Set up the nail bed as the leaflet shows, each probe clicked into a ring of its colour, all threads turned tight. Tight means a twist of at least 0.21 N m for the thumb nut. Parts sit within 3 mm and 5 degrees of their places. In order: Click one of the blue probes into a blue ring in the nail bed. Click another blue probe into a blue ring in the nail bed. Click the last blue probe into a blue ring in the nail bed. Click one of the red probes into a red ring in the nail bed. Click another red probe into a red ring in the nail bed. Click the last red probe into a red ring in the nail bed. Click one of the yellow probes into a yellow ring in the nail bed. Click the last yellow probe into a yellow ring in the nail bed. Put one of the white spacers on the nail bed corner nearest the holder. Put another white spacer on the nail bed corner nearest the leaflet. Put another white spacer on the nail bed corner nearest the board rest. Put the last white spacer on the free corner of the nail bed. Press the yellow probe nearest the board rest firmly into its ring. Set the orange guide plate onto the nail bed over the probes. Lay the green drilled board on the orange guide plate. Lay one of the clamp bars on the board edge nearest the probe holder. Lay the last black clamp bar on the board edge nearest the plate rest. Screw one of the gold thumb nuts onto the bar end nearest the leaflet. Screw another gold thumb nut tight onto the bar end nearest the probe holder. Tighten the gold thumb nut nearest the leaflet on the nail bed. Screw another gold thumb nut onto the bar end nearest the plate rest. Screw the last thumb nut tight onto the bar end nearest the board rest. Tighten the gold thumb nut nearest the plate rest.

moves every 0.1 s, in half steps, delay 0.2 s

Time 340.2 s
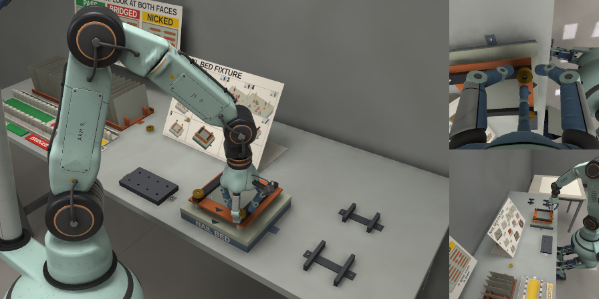C534 R503689458500600501404500471042t500471647i525515646m475514646e438569449

R488464519500480500500
R474466543500466500500
R461484572500456500500
R451502589500450500500
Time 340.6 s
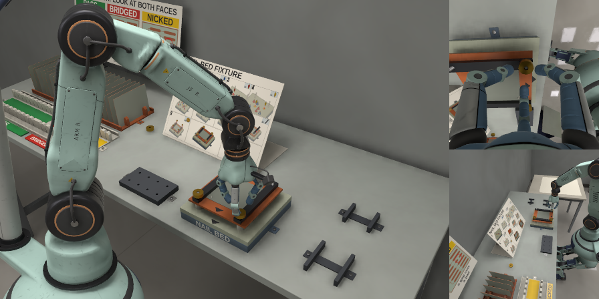C534 R501683461500600501408500462042t500471647i525515646m475514646e434568448

R448508592500448500500
R446510594502448502500
R446510594502448502500
R448510596502448500500
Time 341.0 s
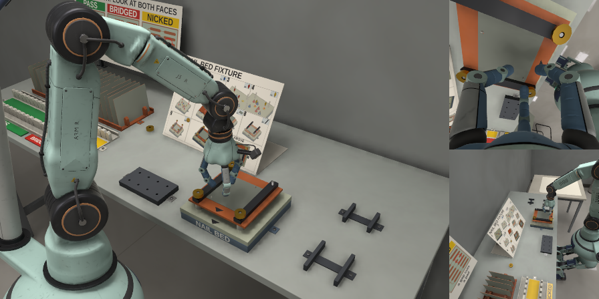C534 R491683480500600500428500430042t500471647i525515646m475514646e429567449

R448510594502450500500
R446512594502450500500
R446512594502450500500
R448510594502450502500
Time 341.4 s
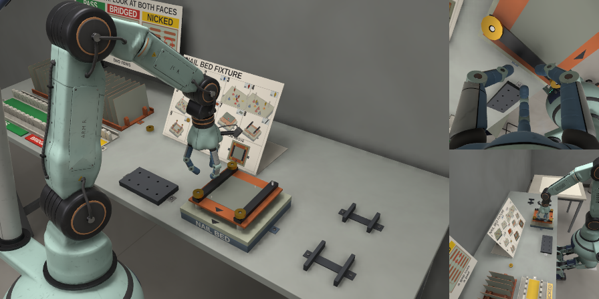C534 R479685500500600500460500408042t500471647i525515646m475514646e430568452

R448510594502450502500
R448512594502450500500
R446512596502448500500
R446510596502448500500
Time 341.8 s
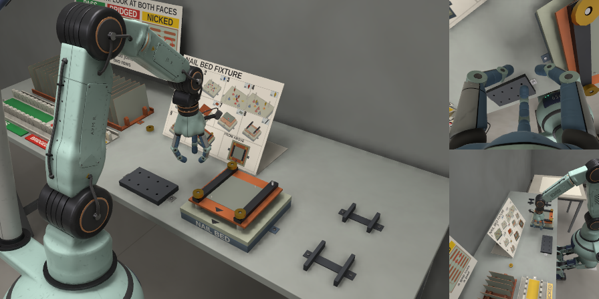C534 R468688521500600500496500400042t500471647i525515646m475514646e432571460

R446510594500450502500
R448512594500450502500
R448512594502450500500
R448510594502450500500
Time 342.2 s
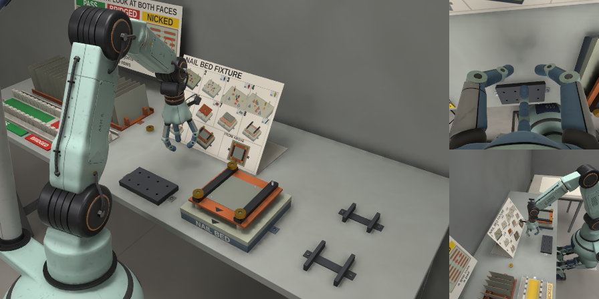C534 R456690541500600499534499406042t500471647i525515646m475514646e433576472

R446510594502448500500
R446512594502450500500
R448510594502450500500
R448510592502450500500
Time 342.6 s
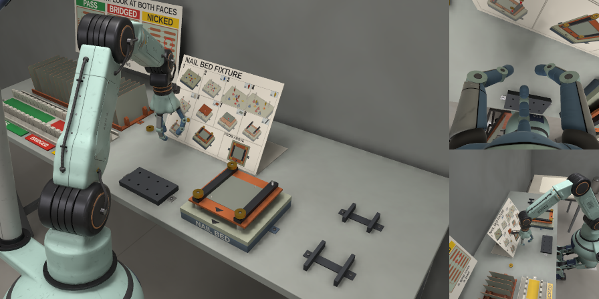C534 R444692562501600500567500426042t500471647i525515646m475514646e431584486

R448510590500450500500
R448510592500450500500
R448512594502450502500
R451518587502450502500
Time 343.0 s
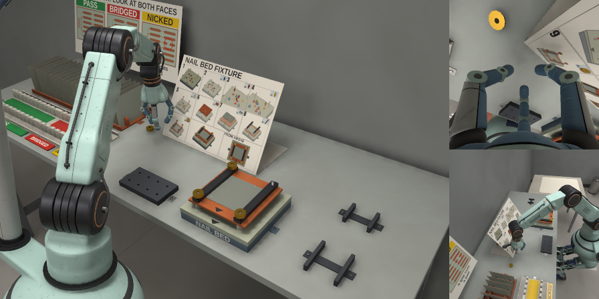C534 R433694582501600500590499457042t500471647i525515646m475514646e427596500

R459528571502452500500
R471534551502462500500
R489534523502482500500
R497524506
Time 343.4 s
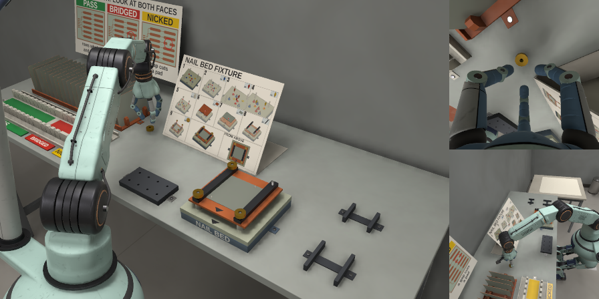C534 R423699599500600500600500492042t500471647i525515646m475514646e422613514

R500510500
hold
hold
hold
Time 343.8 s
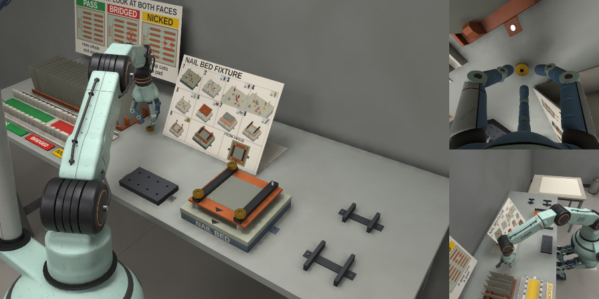C534 R422703601500600501600500496042t500471647i525515646m475514646e421619516

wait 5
R500502500
hold
hold
hold
R498508498
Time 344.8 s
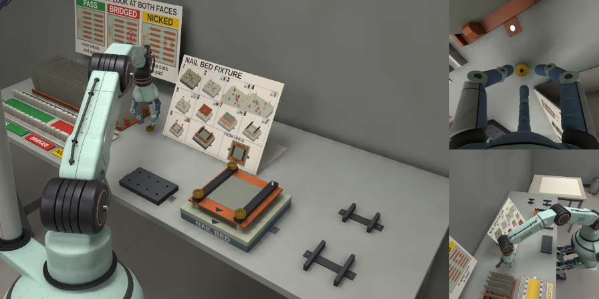C534 R422703601500600501600500496042t500471647i525515646m475514646e421618516

R497518496
R497526496498498500500
R496530498
R496526500
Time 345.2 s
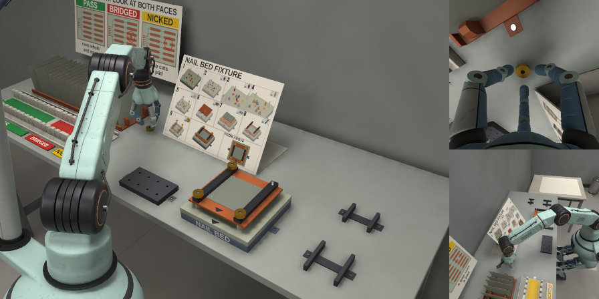C534 R422706600500600500600500496042t500471647i525515646m475514646e421618516

R498520500
hold
hold
hold
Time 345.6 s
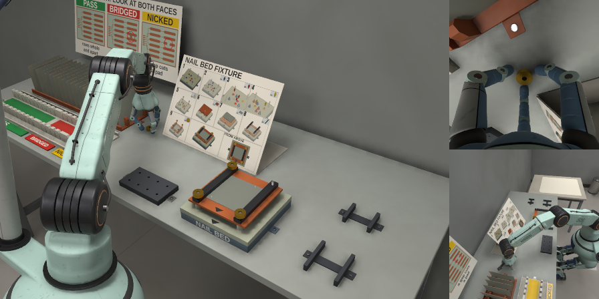C534 R421711600500600500600500497042t500471646i525515646m475514646e421621517

Rt500505500i496498500m504498500
hold
Rt500505500i496498500m504498500
Rt500505500i496498500m504498500
Rt500505500i496498500m504498500
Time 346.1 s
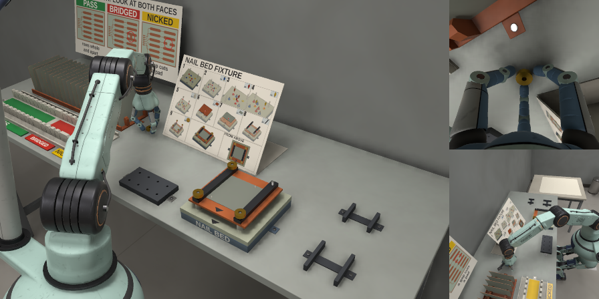C534 R422711600500600500600500497035t500475646i522513646m478513646e421621518

Rt500505500i496498500m504498500
Rt500505500i496497500m504497500
Rt500501500i499499500m501499500
Rt500508496i489493495m511493495
Rt500516492i480488488m520488488
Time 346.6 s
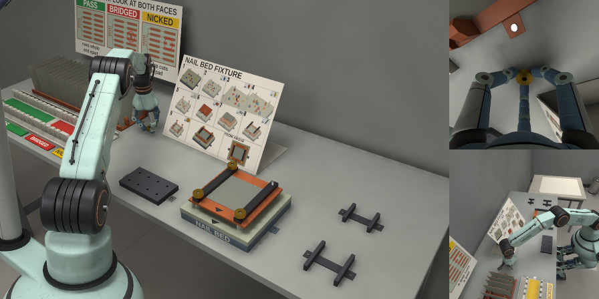C534 R421711600500600500600500497026t500480647i519511647m482511647e421621518

Rt500521488i474485482m526485482
Ri475486484m525485483
R500494500i476487485
R500480500500496500500
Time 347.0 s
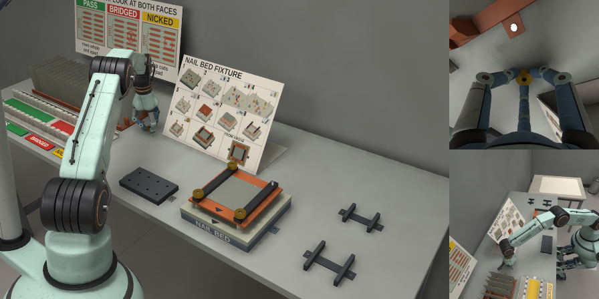C534 R422711600500600500600500497022t500482646i517509645m483510646e421621518

R509462491500480500500t500519490
R526450473500458500500
R544450451500444500500
R563462435498436500500
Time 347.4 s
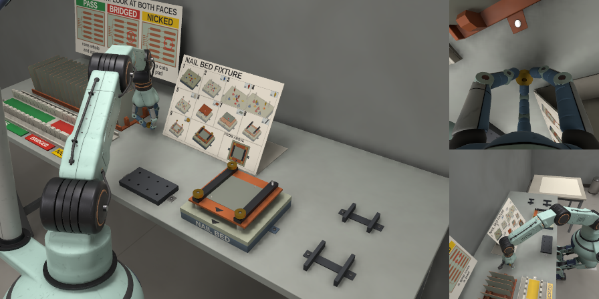C534 R423705599500600500600500508022t500482646i517509645m483510646e421618516

R572474426498436500500
R574480425498436500500
R574480423498438500500
R574482423498438500500
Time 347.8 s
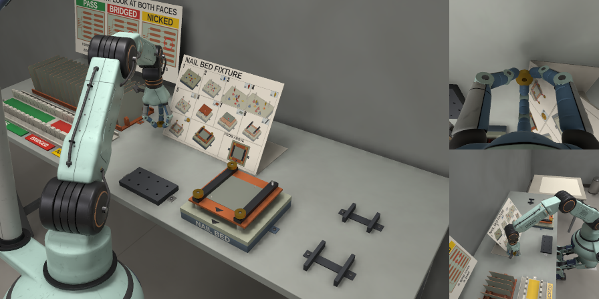C534 R436698585500600500586500552022t500482646i517509645m483510646e427603506

R572482422498438500500
R572482424498438500500i476488486m525485483
R574482425498438500500
R574482423498438500500
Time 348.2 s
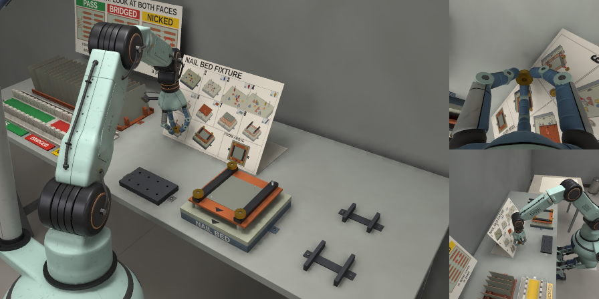C534 R452694568500600500554500584022t500482646i517509645m483510646e434592494

R572482422498438500500
R572482424498440500500
R572482426498440500500
R574482425498438500500
